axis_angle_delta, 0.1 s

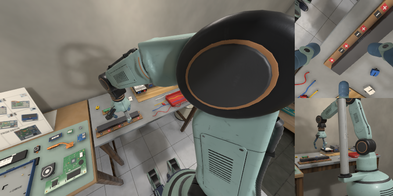R 386 175 146, 0 -1 -100, 97 26 0, 78, tips 0 -47 147, 41 23 147, -41 23 147. Camera 50 178 625, 62 -27 -73, -40 -92 0

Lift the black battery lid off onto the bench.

position: 0.4 3.7 -0.6; rotation: 0.05 -0.02 -1.00 8.5; gripper: 7.8; thumb: 0.0 0.0 0.0; index: 0.0 0.0 0.0; middle: 0.0 0.0 0.0
